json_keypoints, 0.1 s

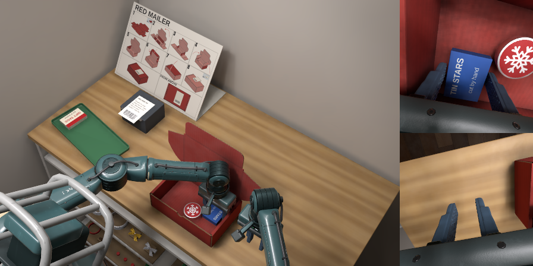R 483 -256 922, -1 0 -100, -3 100 0, 29. L 551 -69 798, 0 0 -100, -1 100 0, 61. Base. Camera -123 -514 2141, 51 39 -76, 62 -78 1
{"right": {"points": [483.6, -255.4, 1041.7, 483.5, -280.3, 921.7, 482.0, -231.1, 921.6]}, "left": {"points": [551.8, -69.1, 917.7, 550.9, -28.6, 797.7, 551.9, -109.8, 797.7]}, "base": [0.0, 0.0, 0.000]}

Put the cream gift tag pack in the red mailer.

{"right": {"points": [483.6, -255.6, 1041.6, 483.5, -280.4, 921.6, 482.0, -231.2, 921.5]}, "left": {"points": [552.0, -68.9, 940.7, 550.9, -28.5, 820.6, 551.8, -109.8, 820.8]}}
